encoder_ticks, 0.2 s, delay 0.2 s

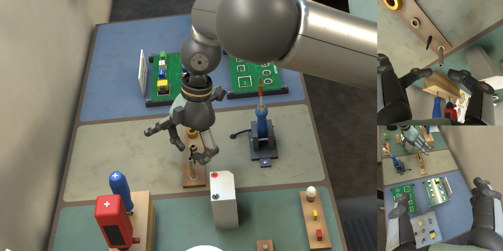R joints 20 99 5 104 -70 47 138, 476 -393 1140, 36 65 -67, 93 -33 17, 126, tips 0 -75 145, 23 74 147, 0 74 147, -23 74 147. L joints 121 5 -120 108 -69 10 140, 504 52 909, 24 20 -95, -66 75 -1, 28, tips 0 23 129, 23 -101 131, 0 -22 131, -23 -102 129. Torso joints 658. Camera 454 727 1692, 4 -70 -72, -99 8 -13
2281,3178,2103,3231,1251,2580,3624,126,0,-75,145,23,74,147,0,74,147,-23,74,147,3430,2101,678,3282,1267,2160,3637,28,0,23,129,23,-101,131,0,-22,131,-23,-102,129,658

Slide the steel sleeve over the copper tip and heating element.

2280,3178,2103,3231,1251,2580,3624,126,0,-75,145,23,74,147,0,74,147,-23,74,147,3404,2095,665,3276,1276,2134,3640,23,0,23,128,23,-102,129,0,-20,131,-23,-102,128,658
